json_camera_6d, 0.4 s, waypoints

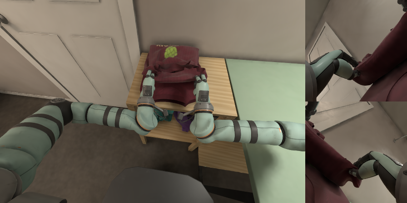R 182 -89 498, 11 -59 80, 0 -80 -60, 0, tips 18 34 104, 19 48 106, 4 44 105. L -5 -108 518, 6 -59 81, 1 81 59, 1, tips 6 -33 103, 17 -43 105, 8 -49 107. Base. Camera 478, -3 -53 -85
{"right": {"position": [0.182, -0.089, 0.498], "rotation": [-0.994, -0.070, 0.087, 0.004, -0.802, -0.597], "gripper": 0.000, "thumb": [0.018, 0.034, 0.104], "index": [0.019, 0.048, 0.106], "middle": [0.004, 0.044, 0.105]}, "left": {"position": [-0.005, -0.108, 0.518], "rotation": [0.998, 0.029, -0.058, 0.011, 0.810, 0.586], "gripper": 0.001, "thumb": [0.006, -0.033, 0.103], "index": [0.017, -0.043, 0.105], "middle": [0.008, -0.049, 0.107]}, "base": [0.000, 0.000, 0.000]}

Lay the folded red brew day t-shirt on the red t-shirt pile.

{"right": {"position": [0.181, -0.088, 0.499], "rotation": [-0.993, -0.075, 0.087, 0.006, -0.786, -0.618], "gripper": 0.000, "thumb": [0.017, 0.062, 0.088], "index": [0.015, 0.023, 0.094], "middle": [0.004, 0.035, 0.100]}, "left": {"position": [-0.005, -0.108, 0.520], "rotation": [0.998, 0.029, -0.059, 0.013, 0.792, 0.611], "gripper": 0.000, "thumb": [0.016, -0.061, 0.089], "index": [0.016, -0.024, 0.094], "middle": [0.004, -0.034, 0.099]}, "base": [0.000, 0.000, 0.000]}
